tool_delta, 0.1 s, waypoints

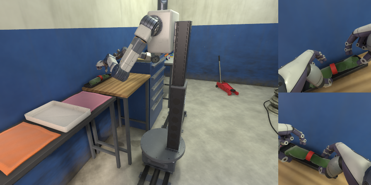R -314 360 1469, -34 90 -27, -90 -23 37, 34, tips 15 22 124, 24 71 125, 6 72 126, -10 40 66, -21 39 59. L -361 364 1363, -15 87 46, 87 34 -36, 61, tips 15 -9 125, 24 -85 126, 6 -85 125, -10 -40 66, -21 -39 59. Base. Camera 1343, -1 41 91, 100 3 0

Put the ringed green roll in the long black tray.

R508441457501500500500t500498500m500500500r500500500l501500499 L495554440499501501501t500501500i500499500m500500500r500500499l500500500 B500499501
